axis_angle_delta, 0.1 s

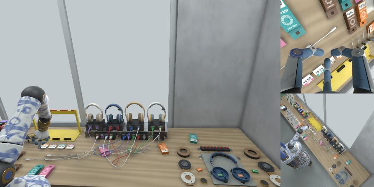R 530 265 111, -2 42 -91, 85 48 20, 21, tips 0 -18 133, 16 9 133, -16 9 132. Base. Camera -289 -551 784, 94 8 -33, 7 -100 -4

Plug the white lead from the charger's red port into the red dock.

position: -1.6 3.8 -3.2; rotation: 0.30 0.08 0.95 4.6; thumb: 0.0 0.0 0.0; index: 0.0 0.0 0.0; middle: 0.0 0.0 0.0
base: 0.0 0.0 0.0
